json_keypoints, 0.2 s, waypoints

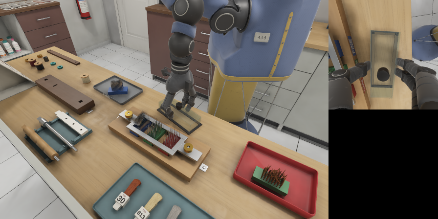R 498 -453 39, 0 1 -100, -68 73 1, 58, tips 0 -41 176, 15 40 178, -15 40 178. Base. Camera 1036 -486 512, -75 -3 -66, -3 100 -1
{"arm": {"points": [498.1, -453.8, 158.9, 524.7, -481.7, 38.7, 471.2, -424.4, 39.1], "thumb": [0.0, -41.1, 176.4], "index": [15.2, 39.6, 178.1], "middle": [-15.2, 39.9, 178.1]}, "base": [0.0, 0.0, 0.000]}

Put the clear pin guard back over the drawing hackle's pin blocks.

{"arm": {"points": [498.1, -453.8, 173.9, 519.6, -476.3, 53.7, 476.2, -429.8, 54.1], "thumb": [0.0, -30.3, 174.4], "index": [15.2, 31.6, 177.0], "middle": [-15.2, 32.8, 177.0]}}
